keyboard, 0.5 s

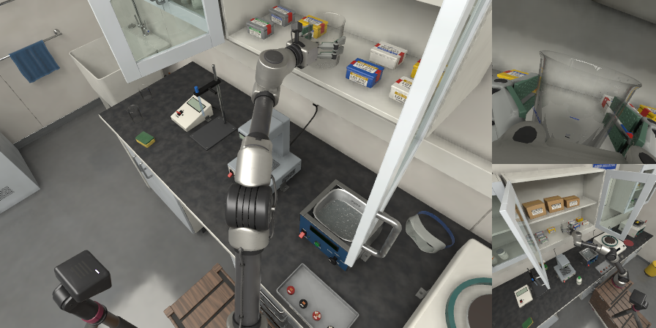R 200 526 917, 73 8 67, 68 1 -74, 112. Camera 1219, -8 77 63, 100 10 0

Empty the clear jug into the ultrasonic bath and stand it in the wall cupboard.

> a41 r7 s38
